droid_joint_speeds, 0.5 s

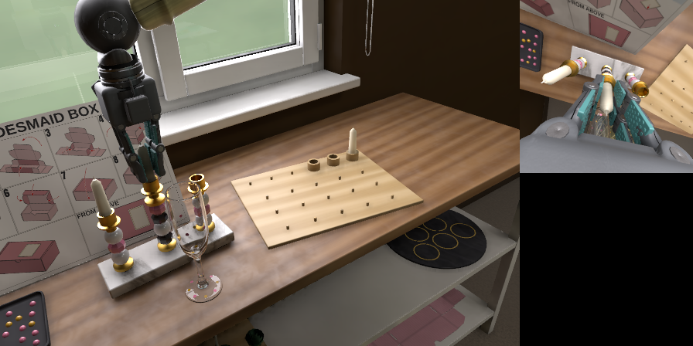R joints 111 12 65 88 113 72 -96, 757 120 969, -1 0 -100, -27 -96 0, 20. Torso joints 612. Camera 207 423 1286, 59 -62 -51, -75 -65 -8

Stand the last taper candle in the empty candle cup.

[0.03, 0.01, 0.03, 0.00, 0.03, 0.04, -0.01, 0.70, 0.000]
